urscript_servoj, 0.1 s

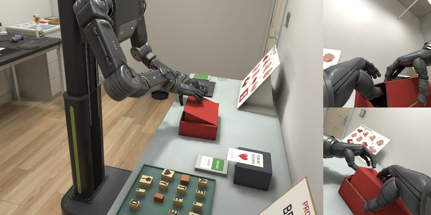R joints 41 35 -90 113 -12 -51 88, 425 16 892, 21 31 -93, 89 33 31, 72, tips 13 -2 105, 18 82 105, 4 83 105, -10 82 102, -23 80 90. L joints -4 26 -26 88 -25 32 84, 448 71 908, 31 -87 -38, -74 3 -67, 27, tips 9 -18 104, 18 -55 104, 3 -60 105, -11 -65 102, -24 -56 92. Torso joints 834. Base. Camera 584 -1164 1430, -22 87 -44, 96 26 5
servoj([0.7202, 0.6060, -1.5739, 1.9637, -0.2171, -0.8936, 1.5372]) # right
rq_move(28) # right
set_thumb([0.013, -0.002, 0.105]) # right
set_index([0.018, 0.082, 0.105]) # right
set_middle([0.004, 0.083, 0.105]) # right
set_ring([-0.010, 0.082, 0.102]) # right
set_little([-0.023, 0.080, 0.090]) # right
servoj([-0.0738, 0.4466, -0.4521, 1.5387, -0.4396, 0.5565, 1.4736]) # left
rq_move(170) # left
set_thumb([0.009, -0.018, 0.104]) # left
set_index([0.018, -0.055, 0.104]) # left
set_middle([0.003, -0.060, 0.105]) # left
set_ring([-0.011, -0.065, 0.102]) # left
set_little([-0.024, -0.056, 0.092]) # left
set_torso([0.834])
set_base([0.000, 0.000, 0.0000])

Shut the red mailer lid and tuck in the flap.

servoj([0.7363, 0.6085, -1.5820, 1.9718, -0.1653, -0.9059, 1.5159]) # right
rq_move(1) # right
set_thumb([0.013, -0.005, 0.104]) # right
set_index([0.017, 0.087, 0.105]) # right
set_middle([0.003, 0.089, 0.105]) # right
set_ring([-0.011, 0.088, 0.101]) # right
set_little([-0.023, 0.083, 0.089]) # right
servoj([-0.0979, 0.5186, -0.4130, 1.5589, -0.4060, 0.5952, 1.5013]) # left
rq_move(132) # left
set_thumb([0.015, -0.011, 0.104]) # left
set_index([0.018, -0.062, 0.105]) # left
set_middle([0.003, -0.063, 0.105]) # left
set_ring([-0.011, -0.070, 0.102]) # left
set_little([-0.023, -0.065, 0.092]) # left
